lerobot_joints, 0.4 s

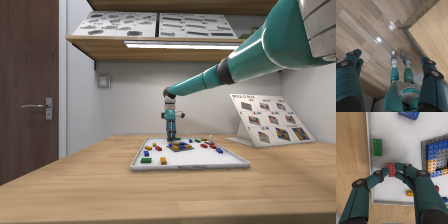R joints 104 84 -86 67 105 -81 -142, 566 -499 26, -1 1 -100, -84 55 1, 12, tips 0 -16 145, 12 13 147, -12 13 146. L joints 138 69 -84 103 -63 95 -26, 470 156 219, 0 0 -100, 0 -100 0, 126, tips 0 75 145, 12 -74 147, -12 -74 147. Torso joints 384. Base. Head -46 0. Camera 158 -65 161, 70 -72 0, -72 -70 0
{"right_j1.pos": 103.7, "right_j2.pos": 84.3, "right_j3.pos": -86.5, "right_j4.pos": 66.9, "right_j5.pos": 104.8, "right_j6.pos": -80.5, "right_j7.pos": -142.1, "right_grip.pos": 9, "right_thumb_x.pos": 0.0, "right_thumb_y.pos": -15.6, "right_thumb_z.pos": 144.9, "right_index_x.pos": 11.5, "right_index_y.pos": 13.5, "right_index_z.pos": 146.6, "right_middle_x.pos": -11.5, "right_middle_y.pos": 13.3, "right_middle_z.pos": 146.1, "left_j1.pos": 137.8, "left_j2.pos": 69.4, "left_j3.pos": -84.4, "left_j4.pos": 103.3, "left_j5.pos": -63.3, "left_j6.pos": 95.1, "left_j7.pos": -25.8, "left_grip.pos": 100, "left_thumb_x.pos": 0.0, "left_thumb_y.pos": 75.1, "left_thumb_z.pos": 145.4, "left_index_x.pos": 11.5, "left_index_y.pos": -74.1, "left_index_z.pos": 146.5, "left_middle_x.pos": -11.5, "left_middle_y.pos": -74.1, "left_middle_z.pos": 146.5, "t1.pos": 383.8, "forward.pos": 0.0, "left.pos": 0.0, "turn_left.pos": 0.0, "pan.pos": -45.8, "tilt.pos": -0.1}

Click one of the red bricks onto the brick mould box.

{"right_j1.pos": 104.4, "right_j2.pos": 88.0, "right_j3.pos": -85.8, "right_j4.pos": 72.4, "right_j5.pos": 104.5, "right_j6.pos": -81.3, "right_j7.pos": -128.2, "right_grip.pos": 0, "right_thumb_x.pos": 0.0, "right_thumb_y.pos": -10.1, "right_thumb_z.pos": 143.1, "right_index_x.pos": 11.5, "right_index_y.pos": 9.3, "right_index_z.pos": 145.3, "right_middle_x.pos": -11.5, "right_middle_y.pos": 9.6, "right_middle_z.pos": 145.2, "left_j1.pos": 137.8, "left_j2.pos": 69.5, "left_j3.pos": -84.4, "left_j4.pos": 103.4, "left_j5.pos": -63.2, "left_j6.pos": 95.1, "left_j7.pos": -25.8, "left_grip.pos": 100, "left_thumb_x.pos": 0.0, "left_thumb_y.pos": 75.1, "left_thumb_z.pos": 145.4, "left_index_x.pos": 11.5, "left_index_y.pos": -74.1, "left_index_z.pos": 146.5, "left_middle_x.pos": -11.5, "left_middle_y.pos": -74.1, "left_middle_z.pos": 146.5, "t1.pos": 383.8, "forward.pos": 0.0, "left.pos": 0.0, "turn_left.pos": 0.0, "pan.pos": -45.7, "tilt.pos": -0.1}
